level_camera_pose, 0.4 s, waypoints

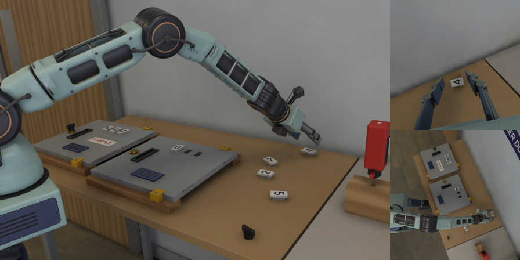R 315 463 1129, 56 64 52, 68 0 -73, 64. Base. Camera 533, -3 34 94, 100 7 0
R579616532556564552568500427064 B500500500

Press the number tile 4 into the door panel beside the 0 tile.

R581625535556564552568500427064
